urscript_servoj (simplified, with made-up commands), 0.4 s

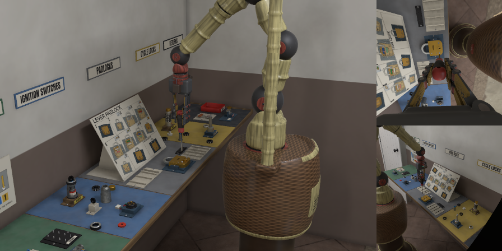R joints -1 -12 30 118 0 44 -88, 411 6 241, -1 0 -100, -100 1 1, 31. Torso joints 258. Base. Camera -412 1736 892, 39 -86 -34, -91 -41 0
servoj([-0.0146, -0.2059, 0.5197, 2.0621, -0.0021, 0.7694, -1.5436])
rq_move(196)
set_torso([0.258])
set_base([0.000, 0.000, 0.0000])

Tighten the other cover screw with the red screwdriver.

servoj([-0.0155, -0.1809, 0.5576, 2.0698, 0.0005, 0.6955, -1.4697])
rq_move(213)
